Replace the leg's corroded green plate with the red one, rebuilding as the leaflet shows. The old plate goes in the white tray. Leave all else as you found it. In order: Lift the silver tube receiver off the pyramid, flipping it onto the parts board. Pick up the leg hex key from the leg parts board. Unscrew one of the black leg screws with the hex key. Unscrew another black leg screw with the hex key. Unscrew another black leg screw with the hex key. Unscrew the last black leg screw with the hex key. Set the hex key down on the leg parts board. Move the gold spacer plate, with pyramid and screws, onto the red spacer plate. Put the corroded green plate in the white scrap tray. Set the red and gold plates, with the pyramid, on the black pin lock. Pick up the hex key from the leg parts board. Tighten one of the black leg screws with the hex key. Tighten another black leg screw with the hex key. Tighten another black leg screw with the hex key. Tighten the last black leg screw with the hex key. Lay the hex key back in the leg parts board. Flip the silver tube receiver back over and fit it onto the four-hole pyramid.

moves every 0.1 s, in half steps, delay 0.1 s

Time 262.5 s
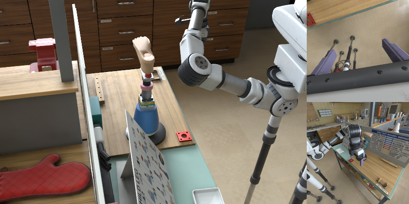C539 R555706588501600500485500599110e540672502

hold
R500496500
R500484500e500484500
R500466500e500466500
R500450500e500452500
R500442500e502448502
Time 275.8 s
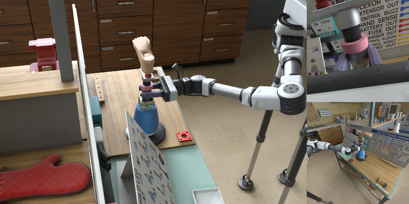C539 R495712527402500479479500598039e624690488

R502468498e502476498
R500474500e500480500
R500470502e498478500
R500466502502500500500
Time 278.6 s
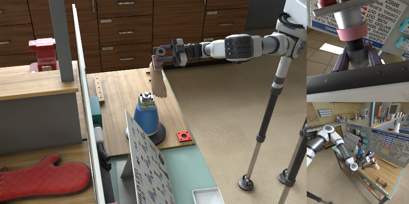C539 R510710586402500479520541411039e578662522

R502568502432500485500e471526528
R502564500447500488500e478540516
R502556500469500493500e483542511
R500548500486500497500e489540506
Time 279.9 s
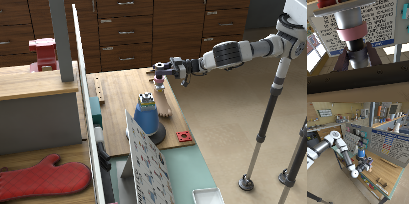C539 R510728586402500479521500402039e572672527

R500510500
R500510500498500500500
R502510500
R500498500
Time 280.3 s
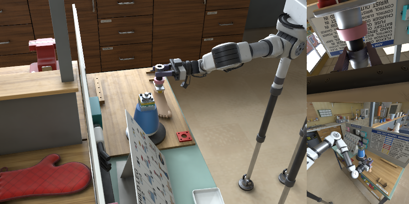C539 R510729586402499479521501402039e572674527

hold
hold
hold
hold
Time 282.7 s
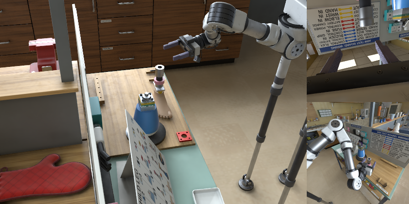C539 R528715601418521446557514419080e567645564

R552564526540430474500e479530557
R553576518543426473462e475552529
R554580516543426473500e482544518
R555582520541426472500e484542507
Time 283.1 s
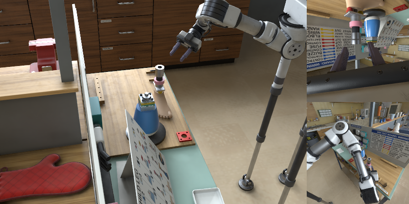C539 R539729606458551425591518462040e563653572

R556578525541428472500e487538495
R554574526541430472500e487538483
R548568525538434476500e490540473
R531544517524456485500
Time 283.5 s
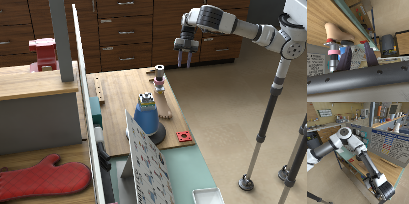C539 R548742611500572430600506507031e560661571

R513518507
R503502503502498498500
hold
hold
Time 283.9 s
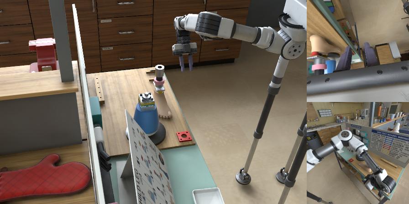C539 R551746613513577437598500521031e560663569

B502498500
B507493500
R498500500 B514484500
B523475500
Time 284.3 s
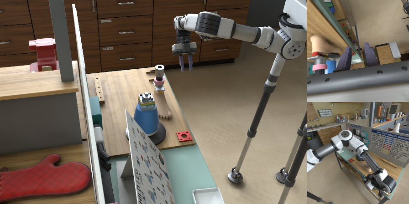C539 R549745614513577437598500520031e557663571

B530467500
B534463500
B536460500
B536461500
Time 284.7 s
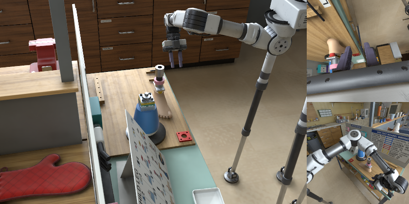C539 R533746625513577437598500520031e541663582

B534463500
B529468500
B523475500
B515484500
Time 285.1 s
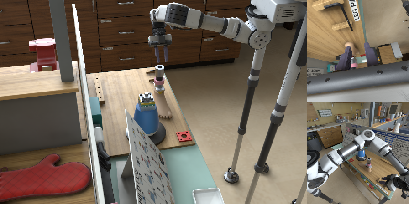C539 R518746636513576437598500520031e527663592

R502498498
hold
hold
hold
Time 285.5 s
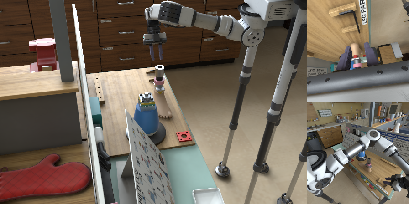C539 R516745637513577437598500520031e525663594

hold
hold
hold
R500524502
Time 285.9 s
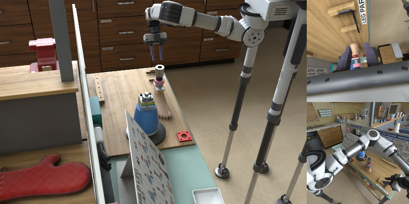C539 R516745637513577437598500520031e525663594

R499550504
R499566506
R499558506e493534515
R502536502e496520509
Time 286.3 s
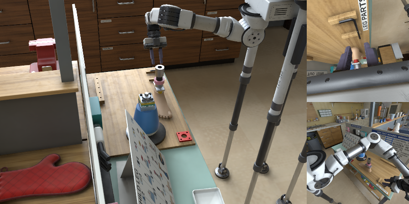C539 R516756638513576437598500520031e523670596

R500514500e499504504
R500502500
hold
hold
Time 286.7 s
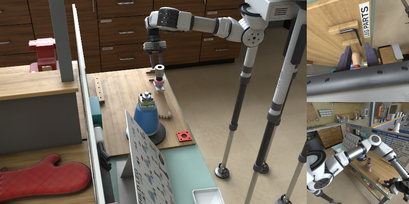C539 R516758638513576437598500520031e523671597

R505524495500498500500
R508546490
R511554480500498500500
R507540477
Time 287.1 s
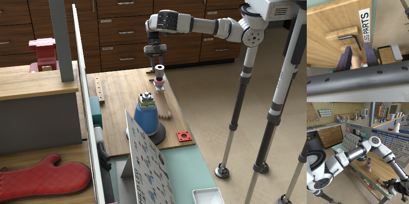C539 R518766636514576437598500522031e522675596

R504524482
hold
hold
hold
R500500500500500500470
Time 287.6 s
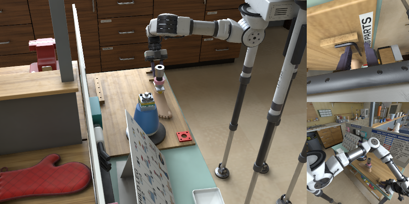C539 R518768634514577437598500522031e522677594

hold
hold
hold
hold
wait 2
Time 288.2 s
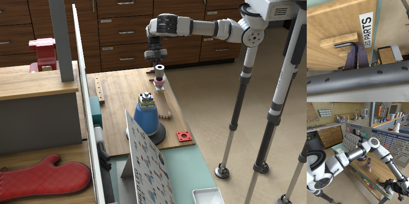C539 R518768634514577437598500522004e522677594

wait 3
R500472500e503476497
R497444497504500501500e507454485
R475426492515498505500
R449428483528494510500
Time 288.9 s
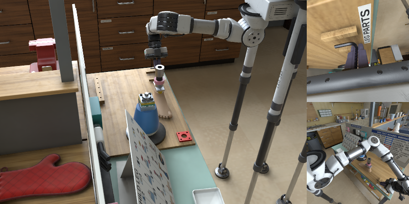C539 R517761634513578439598500521004e524669591

R420432474546492516500
R401438468557492521500e545458371
R393440466562492524500e554474366
R389442465562492526500e558492376
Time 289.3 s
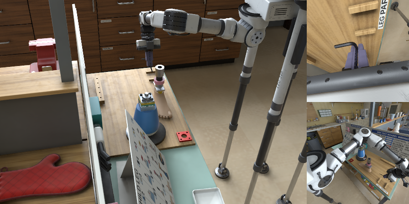C539 R501748629506594467596503527004e532661566

R384450466564490526500e559520380
R381460466566490525500e554546393
R379480463570490526500e548580404
R377498463572490528500e542608419
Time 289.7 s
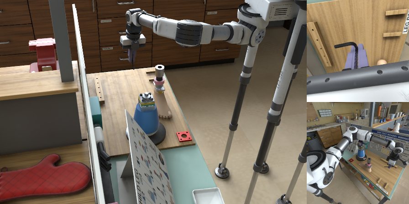C539 R478738622490599512593505536004e542669545

R375512462572490528500e536630438
R377514463570490528500e526642467
R390520468562490524500e516636491
R410528472551492519500e508618510
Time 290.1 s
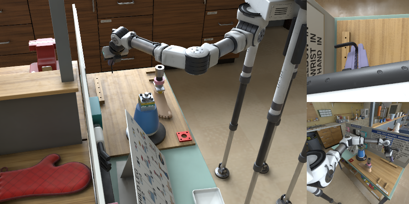C539 R453738615471579554590503544004e548695537

R446542486532496511500
R478550497515498505500
R497538505
R502518502
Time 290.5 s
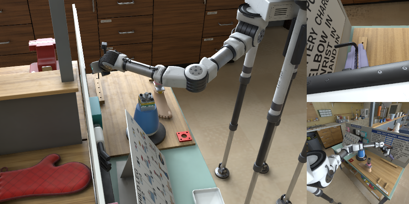C539 R443747612463564568588500547004e549708539

hold
hold
hold
hold
R496504507
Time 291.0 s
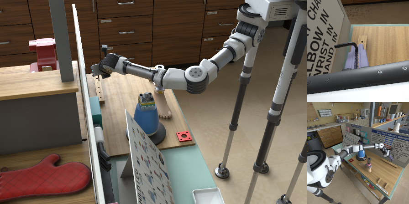C539 R443747612464564568588500547004e549708539

R491508514
R490512518
R491512514
R494514507
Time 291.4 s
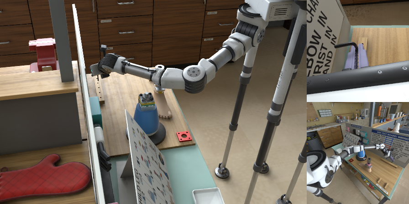C539 R441749615464564568588500547004e547709542

R497514503
R500510502
hold
hold
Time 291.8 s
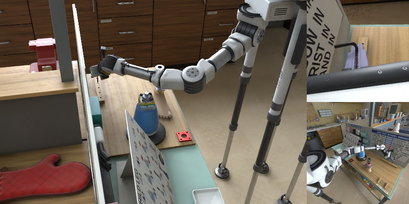C539 R441751615464564568588500547004e547710543

hold
R500504500
R500508500
R500512500
R500512500e500500500
R500512500
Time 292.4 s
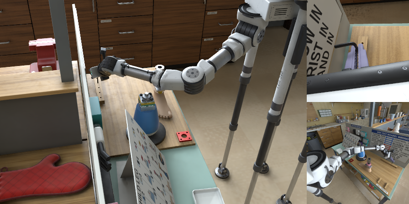C539 R441753615464564568588500547004e547711543

R500512498
R500514500
R500514500
R500512500
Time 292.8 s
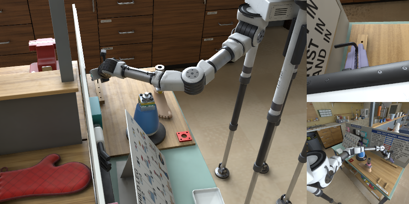C539 R441756615464564568588500547004e547712543

R498512498
R498512498
R500510500
R500508500
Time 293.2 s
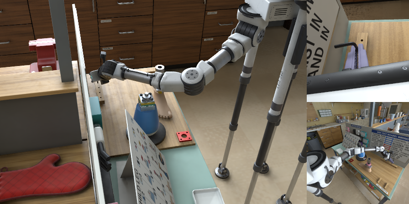C539 R441757615464564568588500547004e547713544

R500506500
R500502500
hold
hold
hold
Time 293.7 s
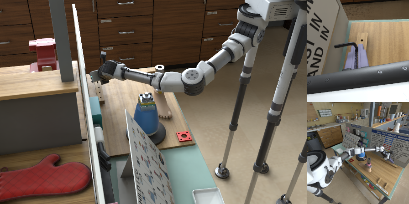C539 R441757615464564568588500547004e547713544

hold
hold
R500502500500500500522
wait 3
R500500500
hold
hold
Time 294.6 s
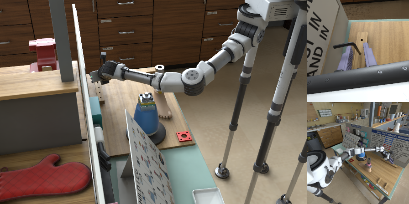C539 R441758615464564568588500547026e547714544

hold
R510482482498498500500
R520464463497494497500
R518454457490476488500
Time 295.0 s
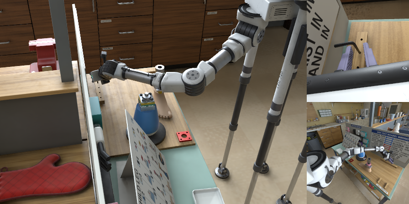C539 R443753610462566565587500550026e549712540

R509460469482458480500e501402467
R501466484475446474500
R498472489473442472500
R498474491476440470500
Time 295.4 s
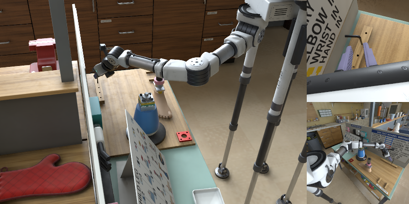C539 R444747607457582538562497578026e547691537

R498476491478440471500
R498482500482440469500e456426560
R496488507489440467500e452446571
R495494515493438466500
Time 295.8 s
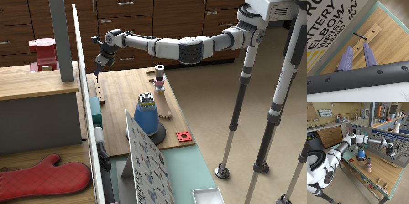C539 R443744607467594512525497597026e538675549

R494498519498438465500
R493496523499440465500
R495498523501440466500
R494498525501440466500
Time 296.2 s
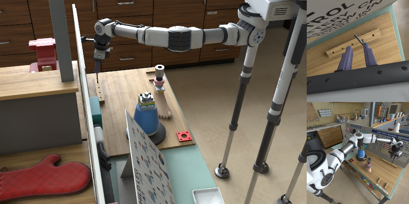C539 R442743611488599501482496598026e529675565

R495498523501446469500e467514595
R499498516500466480500e479506567
hold
hold
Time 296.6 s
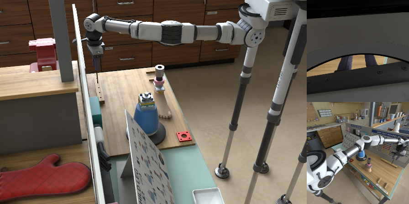C539 R442743614500600500462500593026e525677579

hold
hold
hold
R498522500
R498542498
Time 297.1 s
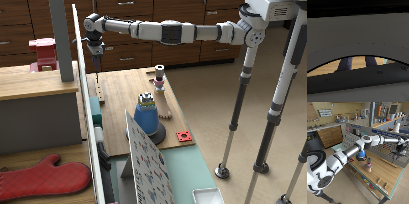C539 R442744614500600500462500593026e525678579

R500558498
R501556496
R502556498
R500550498
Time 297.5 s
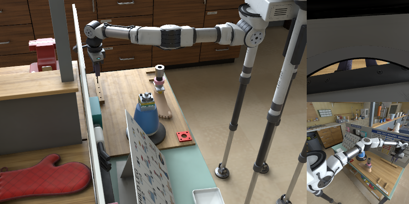C539 R442754613500600500462500593026e524684578

R500532500
hold
hold
hold
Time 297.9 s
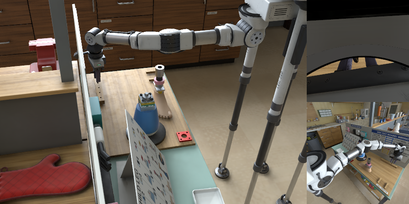C539 R442760613500600500462500593026e524686579

hold
R500500500500500500474
hold
hold
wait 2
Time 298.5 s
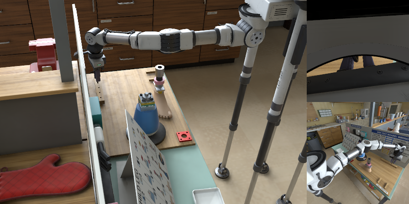C539 R442759613500600500462500593006e524686579

hold
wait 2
R500474500
R500446500e500462498
R500428500e503454497
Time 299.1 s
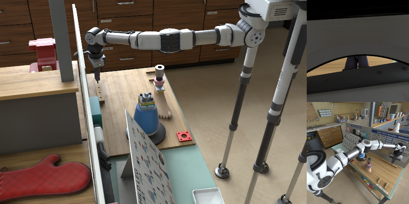C539 R442757613500600500462500593004e524683578

R500434500
R500460500
R500484500
R500498500
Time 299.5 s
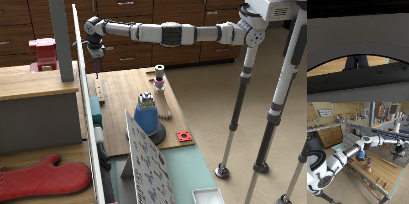C539 R442746613500600500462500593004e525678578

hold
hold
R518476475500514500500
R536448448500530500500
R551424425500542500500
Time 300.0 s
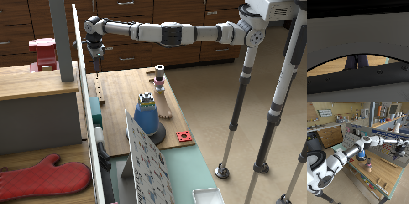C539 R445741609500600500471500596004e527675571

R558418421500548500500e547446406
R561418419498552498500e558440412
R561416417498552498500
R561416417500550498500
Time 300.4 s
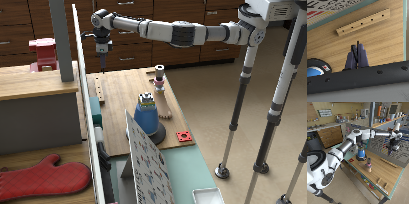C539 R457725593499600500505500600004e538664553

R561416417500552498500
R564420416500556498500e569462435
R564426412498560498500e572464440
R570444405498570498500e577478437
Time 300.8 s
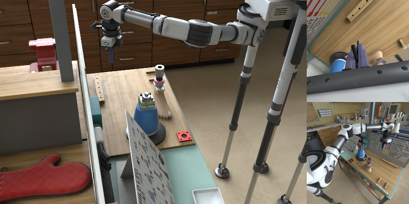C539 R467711578499600500537500593004e552656539

R573462399500584498500e580492436
R576478396500594498500
R576484394500596498500
R578486394498598498500e586518445
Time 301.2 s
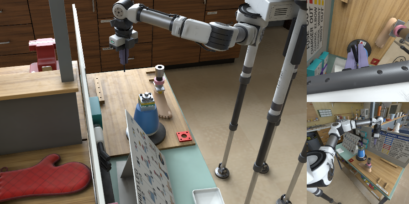C539 R484703555500600500587500550004e569657526

R578486394498600498500e586518451
R578486394498600498500e587518458
R576490396500600498500e584522463
R564498412500604498500e568526472
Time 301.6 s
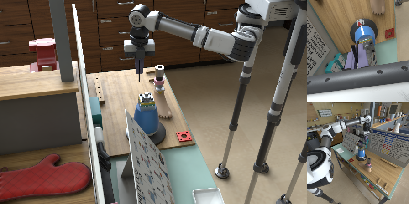C539 R497700536500600500600500492004e586661517

R548506433500606500500e551512482
R527516463498594500500e532498493
R509518486498574500500e515498497
R500514500500544500500e502504498
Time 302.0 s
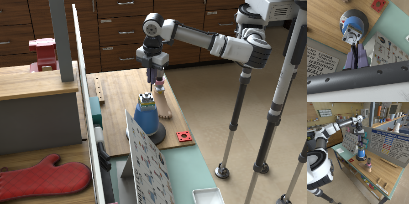C539 R506702525500600500570500428004e594662515

R498506502500518500500e500508498
R500500500
hold
R500500500
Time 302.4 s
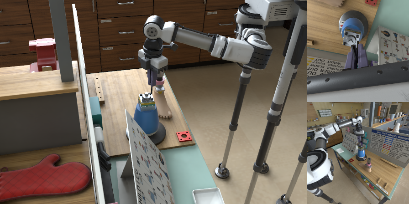C539 R506703525500600500564500423004e594663514

R502508500502512500500
R503518503502532500500
R505526503502548500500e508520493
R503526503502554500500e505518495
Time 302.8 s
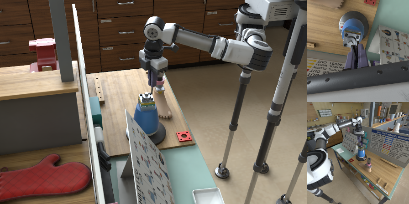C539 R506706525499600501548501412004e594666514

R502520500500554500500e503514497
R500514500500554500500
R500508500500544500500
hold
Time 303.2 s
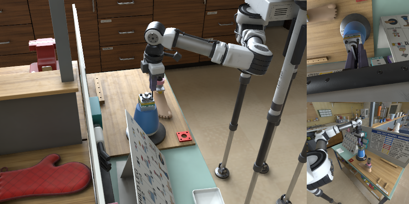C539 R507709525500600502515502401004e595669513

hold
R500500500500500500500
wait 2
R498506500
R498512500
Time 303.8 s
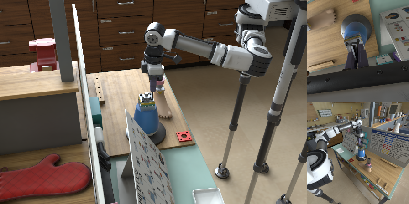C539 R506710525500600502512502401004e594670513

hold
R500506500
hold
hold
R500506500500456500500e504492501
